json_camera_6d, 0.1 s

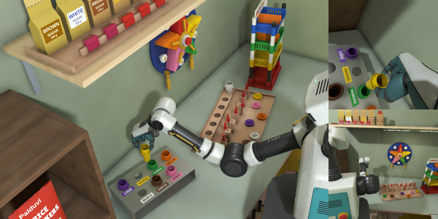R -81 152 1484, 11 76 64, -98 -4 22, 20, tips 15 22 124, 15 68 126, 7 45 63, -10 42 56, -22 42 51. Base. Camera 1250, -10 -76 -65
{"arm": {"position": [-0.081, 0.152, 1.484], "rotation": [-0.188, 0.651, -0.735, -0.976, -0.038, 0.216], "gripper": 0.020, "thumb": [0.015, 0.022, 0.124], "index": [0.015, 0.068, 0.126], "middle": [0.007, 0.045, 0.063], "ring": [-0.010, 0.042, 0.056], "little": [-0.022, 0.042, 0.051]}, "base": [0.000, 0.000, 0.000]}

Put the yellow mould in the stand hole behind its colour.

{"arm": {"position": [-0.108, 0.187, 1.470], "rotation": [-0.154, 0.653, -0.741, -0.982, -0.021, 0.186], "gripper": 0.005, "thumb": [0.016, 0.036, 0.121], "index": [0.016, 0.054, 0.122], "middle": [0.007, 0.044, 0.063], "ring": [-0.011, 0.043, 0.056], "little": [-0.021, 0.042, 0.051]}, "base": [0.000, 0.000, 0.000]}
